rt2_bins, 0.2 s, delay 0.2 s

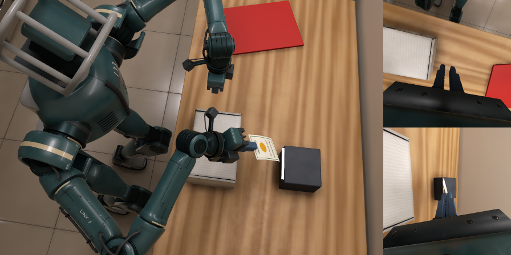R 537 -27 182, 70 40 -59, 51 30 81, 0. L 392 153 140, 0 0 -100, -14 99 0, 12. Base. Camera 478 -412 1098, -11 39 -91, 96 28 0

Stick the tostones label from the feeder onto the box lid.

0 113 125 127 131 125 178 255 128 128 128 128 128 128 227 128 128 128
